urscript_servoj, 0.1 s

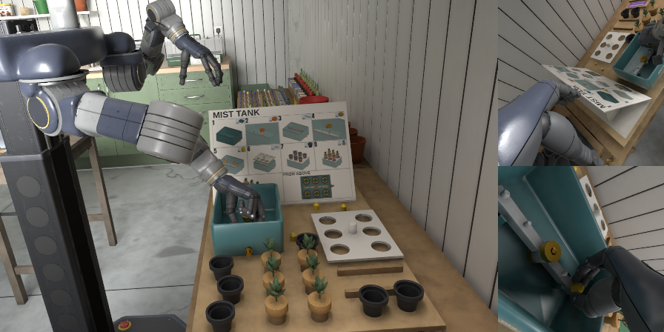R joints 30 84 -120 114 32 -88 86, 431 -165 66, 3 -43 -90, 100 8 -1, 13, tips 15 34 124, 24 61 126, 7 62 125, -10 42 57, -22 42 51. L joints 87 94 -36 130 114 -93 29, 300 226 361, 0 0 -100, -92 40 0, 96, tips 15 12 123, 21 -106 124, 4 -106 125, -13 -107 122, -28 -104 102. Torso joints 561. Base. Camera 477 -1002 560, -3 93 -37, 100 1 -6
servoj([0.5274, 1.4655, -2.1031, 1.9960, 0.5536, -1.5330, 1.5040]) # right
rq_move(221) # right
set_thumb([0.015, 0.034, 0.124]) # right
set_index([0.024, 0.061, 0.126]) # right
set_middle([0.007, 0.062, 0.125]) # right
set_ring([-0.010, 0.042, 0.057]) # right
set_little([-0.022, 0.042, 0.051]) # right
servoj([1.5214, 1.6487, -0.6223, 2.2621, 1.9879, -1.6310, 0.5072]) # left
rq_move(0) # left
set_thumb([0.015, 0.012, 0.123]) # left
set_index([0.021, -0.106, 0.124]) # left
set_middle([0.004, -0.106, 0.125]) # left
set_ring([-0.013, -0.107, 0.122]) # left
set_little([-0.028, -0.104, 0.102]) # left
set_torso([0.561])
set_base([0.000, 0.000, 0.0000])

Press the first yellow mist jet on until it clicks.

servoj([0.5383, 1.4870, -2.0759, 2.0142, 0.5781, -1.5422, 1.4860]) # right
rq_move(199) # right
set_thumb([0.015, 0.029, 0.124]) # right
set_index([0.024, 0.066, 0.126]) # right
set_middle([0.007, 0.066, 0.125]) # right
set_ring([-0.010, 0.041, 0.059]) # right
set_little([-0.022, 0.041, 0.055]) # right
set_base([0.000, 0.000, 0.0002])
